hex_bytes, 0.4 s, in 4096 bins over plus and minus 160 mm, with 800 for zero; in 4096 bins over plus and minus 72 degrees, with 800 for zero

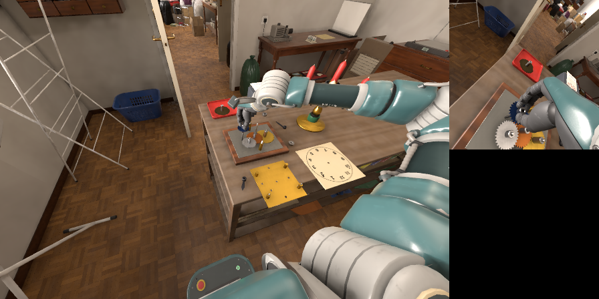R 74 392 453, -1 100 -1, -33 1 94, 7, tips 14 35 125, 23 57 125, 6 58 125, -10 43 56, -22 42 51. Base. Head -20 50. Camera 1356, 0 77 64, 100 0 0

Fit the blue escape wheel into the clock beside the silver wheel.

7F67F6839800800800FFF800800800800800800800800800800800800800800800800800800800800
